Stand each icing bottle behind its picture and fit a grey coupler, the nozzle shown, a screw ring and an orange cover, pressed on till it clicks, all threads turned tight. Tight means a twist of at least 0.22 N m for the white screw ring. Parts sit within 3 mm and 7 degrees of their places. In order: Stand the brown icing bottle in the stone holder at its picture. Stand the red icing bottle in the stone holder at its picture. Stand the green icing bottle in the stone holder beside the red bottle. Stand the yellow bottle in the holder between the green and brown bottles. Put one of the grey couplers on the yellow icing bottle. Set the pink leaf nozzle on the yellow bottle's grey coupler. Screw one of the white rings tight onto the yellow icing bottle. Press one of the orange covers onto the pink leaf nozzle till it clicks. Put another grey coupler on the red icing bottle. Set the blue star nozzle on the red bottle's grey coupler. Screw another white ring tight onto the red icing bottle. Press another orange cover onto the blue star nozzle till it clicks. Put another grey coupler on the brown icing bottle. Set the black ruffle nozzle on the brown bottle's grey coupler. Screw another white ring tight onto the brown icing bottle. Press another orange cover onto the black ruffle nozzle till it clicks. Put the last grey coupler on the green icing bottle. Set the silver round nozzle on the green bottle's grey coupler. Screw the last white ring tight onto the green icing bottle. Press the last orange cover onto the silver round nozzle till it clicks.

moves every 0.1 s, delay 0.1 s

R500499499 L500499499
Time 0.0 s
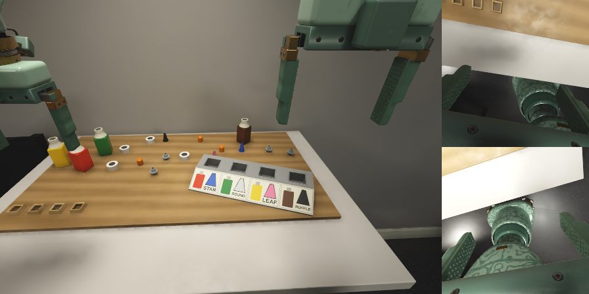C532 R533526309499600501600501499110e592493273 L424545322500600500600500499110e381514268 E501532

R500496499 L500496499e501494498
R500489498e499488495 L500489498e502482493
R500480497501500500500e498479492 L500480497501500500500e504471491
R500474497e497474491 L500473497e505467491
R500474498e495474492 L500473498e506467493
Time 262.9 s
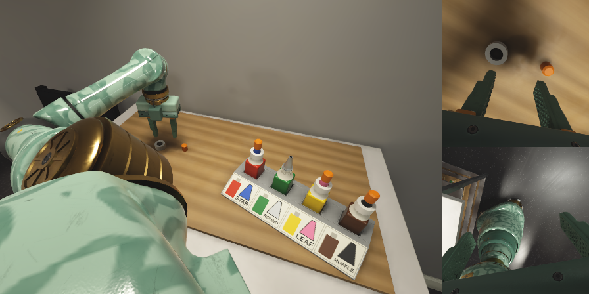C541 R600558189500600501524501403110e579518121 L452606382500600500600500496050e410566324 E563542

L488508507
L496502502
L500500500501500500500
hold
L500501500
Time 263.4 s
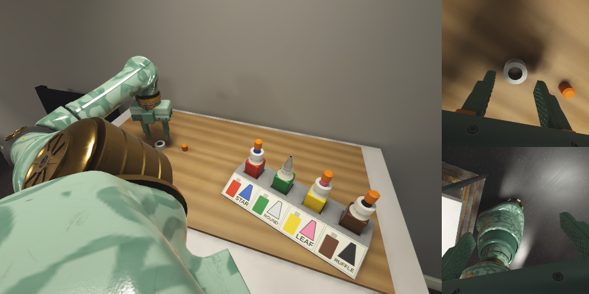C541 R600558189500600501524501403110e579518121 L448609384500600500600500499050e410567323 E563542

L500512501
L500522501
L500522501e505515496
L500515500e504512497
L500507500
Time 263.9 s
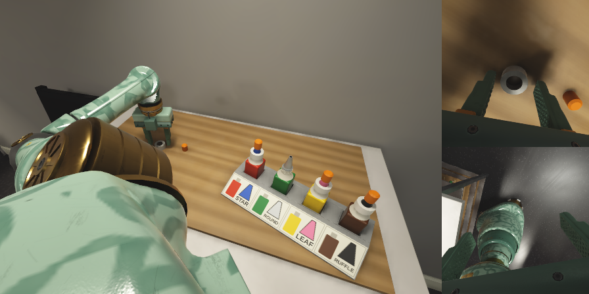C541 R600558189500600501524501403110e579518121 L447617385500600500600500499050e412572322 E563542

hold
hold
L500500499500500500477
hold
hold
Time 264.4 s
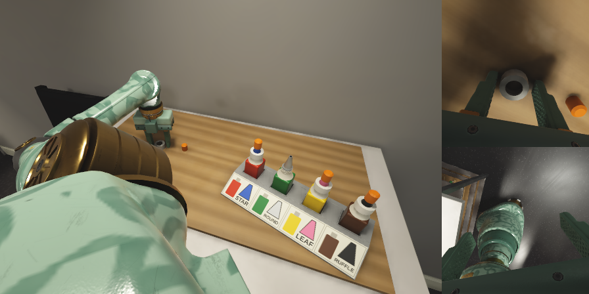C541 R600558189500600501524501403110e579518121 L447618385500600500600500499034e412572322 E563542

hold
L500499500500500500491
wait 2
L499500500
hold
L500498500
L502487499
L505474497e495485504
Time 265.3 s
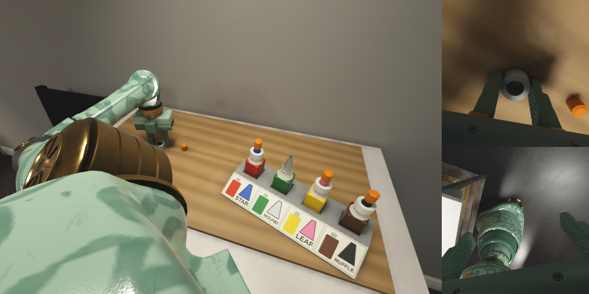C541 R600558189500600501524501403110e579518121 L447617384500600500600500499034e411571322 E563542

L514465492e495479507
L525460487e496473511
L534462482500501500500e499472514
L540467479e502472516
L543472477499501500500e507475519
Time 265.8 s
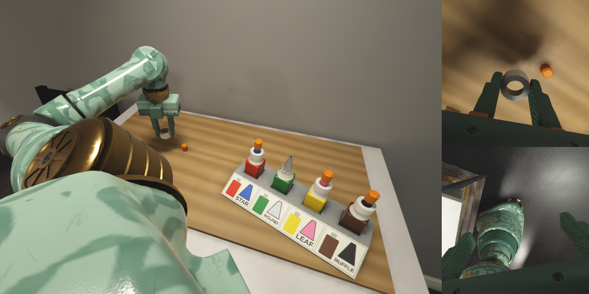C541 R600558189500600501524501403110e579518121 L460599378500600501600500498034e410558328 E563542

L544475476
L546478476499501499500
L546480476500501499500e520481524
L547481475500501500500e525483527
L547482475e530484528
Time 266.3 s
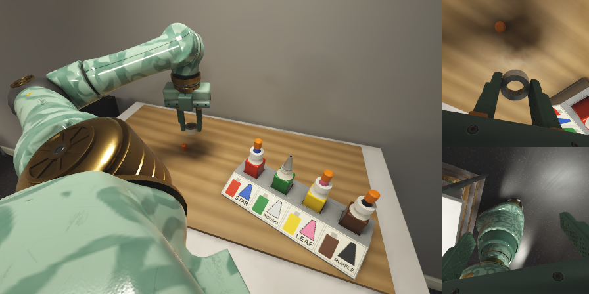C541 R600558189500600501524501403110e579518121 L484586365500600501600501497034e419546340 E563542

L548485475499501499500
L549486475500502499500
L548487475
L548489474
L549491475499501499500
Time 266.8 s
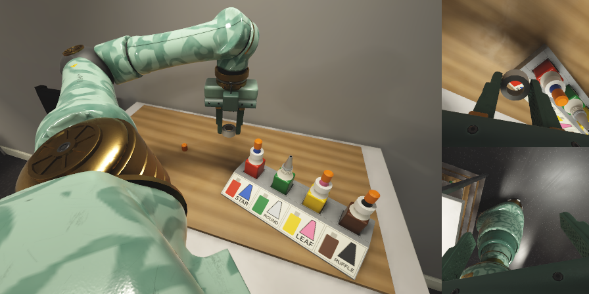C541 R600558189500600501524501403110e579518121 L510579351499600501600501494034e441538354 E563542

L549493475
L549497474500501499500e554486511
L547501475e551485507
L537507481500501499500e541492502
L525512488500501499500e526500501
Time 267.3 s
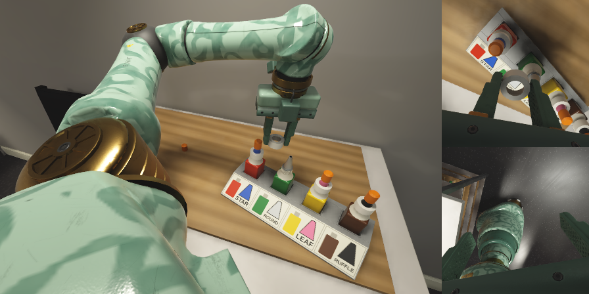C541 R600558189500600501524501403110e579518121 L535577338499600500600501493034e468531359 E563542

L512509494e514504500
Le504502500
hold
L500499501
L500500501
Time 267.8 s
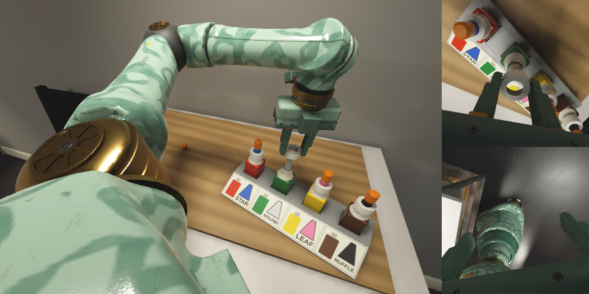C541 R600558189500600501524501403110e579518121 L540580335500600500600500492034e472532359 E563542

L499503501
L499507501
L499515500
L499522500
L499520500
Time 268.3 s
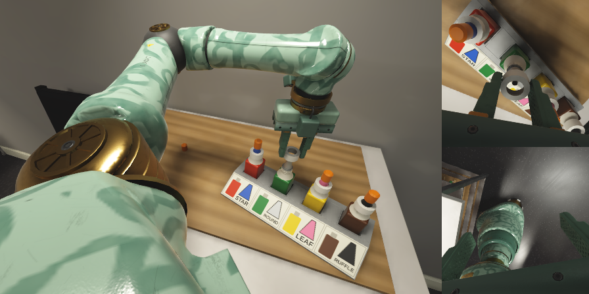C541 R600558189500600501524501403110e579518121 L540585335500600500600500492034e471534360 E563542

L500513500
L500508499
L500507500
L500504500
hold
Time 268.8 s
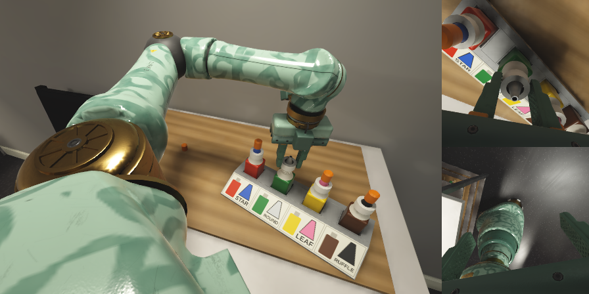C541 R600558189500600501524501403110e579518121 L540591336500600500600500492035e471536360 E563542

hold
L500503500500523500500
L500503500500546500500
L499503500500556501500
L499502500500557501500
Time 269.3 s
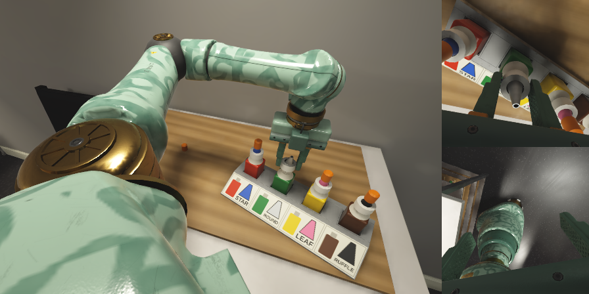C541 R600558189500600501524501403110e579518121 L540591336500600500587500451035e471538360 E563542

L500502500500556501500
L500502500499556501500
L499502500499557501500
L499502500500557501500
L499503500500557501500
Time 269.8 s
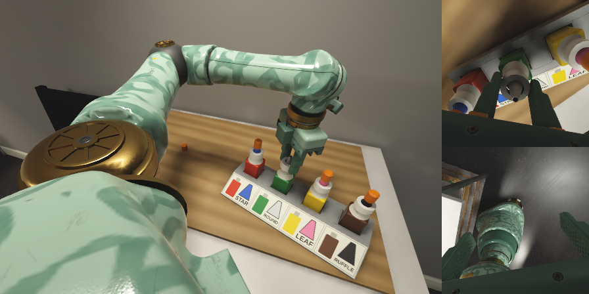C541 R600558189500600501524501403110e579518121 L540591335500600500501500400034e472541360 E563542

L499503501500557501500
L499503501500556501500
L499502501500556500500
L499502501500556500500
L499502501500556501500
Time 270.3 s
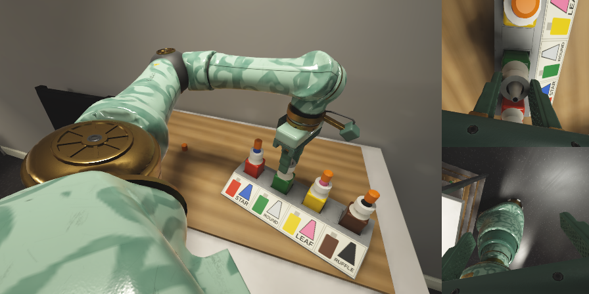C541 R600558189500600501524501403110e579518121 L540592335500600500414500449034e472545360 E563542

L499502501500557501500
L499502502500557501500
L499502502500556501500
L499502502500556501500
L499502502501557501500
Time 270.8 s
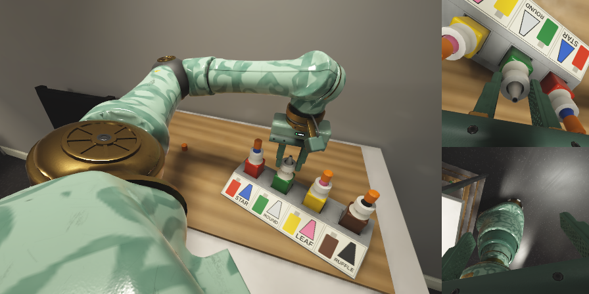C541 R600558189500600501524501403110e579518121 L540592335500600499413501549034e472549359 E563542

L499502502501557501500
L499502502501557501500
L499502502501556501500
L500502502501556501500
L500501502501557501500
